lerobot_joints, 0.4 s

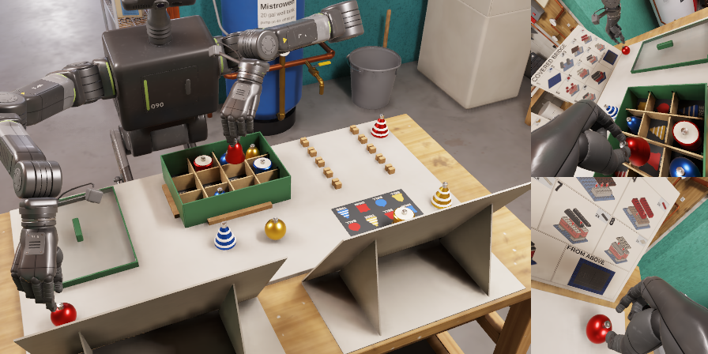R joints 124 39 -110 54 -96 62 -142, 729 -389 962, 4 -2 -100, 94 -34 5, 18, tips 15 24 124, 15 70 126, 6 44 74, -10 40 66, -21 39 60. L joints 136 43 -96 113 102 -61 29, 465 64 1023, 3 -3 -100, -71 71 -4, 1, tips 15 -35 124, 16 -57 126, 6 -45 63, -10 -42 56, -22 -42 51. Torso joints 159. Base. Camera 1575 -297 1852, -72 28 -63, 37 93 -1
{"right_j1.pos": 123.5, "right_j2.pos": 38.9, "right_j3.pos": -109.9, "right_j4.pos": 54.4, "right_j5.pos": -96.2, "right_j6.pos": 62.4, "right_j7.pos": -142.1, "right_grip.pos": 19, "right_thumb_x.pos": 14.6, "right_thumb_y.pos": 23.9, "right_thumb_z.pos": 124.3, "right_index_x.pos": 15.3, "right_index_y.pos": 69.6, "right_index_z.pos": 125.5, "right_middle_x.pos": 6.5, "right_middle_y.pos": 43.8, "right_middle_z.pos": 74.0, "right_ring_x.pos": -9.8, "right_ring_y.pos": 40.0, "right_ring_z.pos": 65.9, "right_little_x.pos": -21.5, "right_little_y.pos": 39.2, "right_little_z.pos": 59.5, "left_j1.pos": 136.3, "left_j2.pos": 42.9, "left_j3.pos": -95.9, "left_j4.pos": 113.1, "left_j5.pos": 101.9, "left_j6.pos": -61.2, "left_j7.pos": 29.3, "left_grip.pos": 1, "left_thumb_x.pos": 15.1, "left_thumb_y.pos": -35.2, "left_thumb_z.pos": 124.2, "left_index_x.pos": 15.9, "left_index_y.pos": -57.2, "left_index_z.pos": 125.7, "left_middle_x.pos": 6.4, "left_middle_y.pos": -44.7, "left_middle_z.pos": 62.7, "left_ring_x.pos": -10.4, "left_ring_y.pos": -41.9, "left_ring_z.pos": 56.1, "left_little_x.pos": -21.9, "left_little_y.pos": -41.5, "left_little_z.pos": 51.0, "t1.pos": 158.9, "forward.pos": 0.0, "left.pos": 0.0, "turn_left.pos": 0.0}

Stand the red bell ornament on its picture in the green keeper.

{"right_j1.pos": 123.5, "right_j2.pos": 38.7, "right_j3.pos": -109.9, "right_j4.pos": 54.3, "right_j5.pos": -96.2, "right_j6.pos": 62.5, "right_j7.pos": -141.9, "right_grip.pos": 18, "right_thumb_x.pos": 14.7, "right_thumb_y.pos": 23.8, "right_thumb_z.pos": 124.2, "right_index_x.pos": 15.3, "right_index_y.pos": 68.6, "right_index_z.pos": 125.6, "right_middle_x.pos": 6.4, "right_middle_y.pos": 43.0, "right_middle_z.pos": 73.5, "right_ring_x.pos": -9.8, "right_ring_y.pos": 39.9, "right_ring_z.pos": 66.2, "right_little_x.pos": -21.3, "right_little_y.pos": 39.1, "right_little_z.pos": 59.5, "left_j1.pos": 136.1, "left_j2.pos": 43.1, "left_j3.pos": -95.9, "left_j4.pos": 113.0, "left_j5.pos": 101.8, "left_j6.pos": -61.1, "left_j7.pos": 29.0, "left_grip.pos": 0, "left_thumb_x.pos": 15.9, "left_thumb_y.pos": -44.1, "left_thumb_z.pos": 122.1, "left_index_x.pos": 17.7, "left_index_y.pos": -47.7, "left_index_z.pos": 122.7, "left_middle_x.pos": 6.4, "left_middle_y.pos": -44.7, "left_middle_z.pos": 62.5, "left_ring_x.pos": -10.4, "left_ring_y.pos": -41.7, "left_ring_z.pos": 55.9, "left_little_x.pos": -21.3, "left_little_y.pos": -41.7, "left_little_z.pos": 51.5, "t1.pos": 158.9, "forward.pos": 0.1, "left.pos": 0.0, "turn_left.pos": 0.0}
